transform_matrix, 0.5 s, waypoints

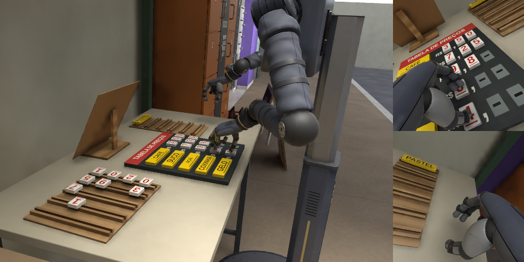R 459 -298 979, 12 21 -97, 99 -9 10, 43, tips 15 18 125, 24 75 126, 6 76 125, -10 40 66, -22 39 59. L 237 68 897, 13 -21 -97, -98 -17 -10, 43, tips 15 -17 124, 24 -75 125, 7 -76 126, -10 -40 62, -22 -40 56. Base. Camera -164 1169 1344, 40 -86 -32, -89 -44 6
right matrix: 0.071 0.991 0.115 0.459 0.973 -0.094 0.212 -0.298 0.220 0.097 -0.971 0.979; gripper: 0.043; thumb: 0.015 0.018 0.125; index: 0.024 0.075 0.126; middle: 0.006 0.076 0.125; ring: -0.010 0.040 0.066; little: -0.022 0.039 0.059
left matrix: 0.145 -0.980 0.134 0.237 -0.964 -0.170 -0.205 0.068 0.224 -0.099 -0.970 0.897; gripper: 0.043; thumb: 0.015 -0.017 0.124; index: 0.024 -0.075 0.125; middle: 0.007 -0.076 0.126; ring: -0.010 -0.040 0.062; little: -0.022 -0.040 0.056
base: 0.000 0.000 0.000

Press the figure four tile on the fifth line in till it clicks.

right matrix: 0.071 0.991 0.115 0.460 0.973 -0.094 0.212 -0.298 0.221 0.097 -0.971 0.979; little: -0.021 0.039 0.060
left matrix: 0.145 -0.980 0.135 0.236 -0.966 -0.170 -0.197 0.069 0.216 -0.102 -0.971 0.878; gripper: 0.042; thumb: 0.015 -0.018 0.125; ring: -0.010 -0.041 0.065; little: -0.021 -0.040 0.059
